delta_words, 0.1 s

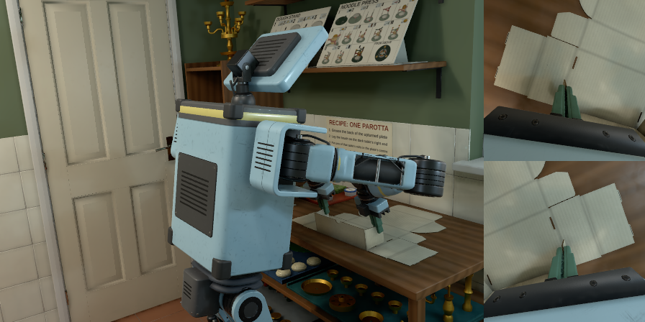R 422 581 1450, 28 95 15, 43 2 -90, 2. L 282 580 1663, 26 95 19, 65 -2 -76, 2. Base. Camera 650, -1 21 98, 100 7 0

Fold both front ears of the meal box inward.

R left 3 down 7 away 16 tipnear 4 ccw 16 tipleft 4 close 1 L right 13 down 9 near 9 tipnear 1 cw 16 tipleft 5 close 1 B500500500
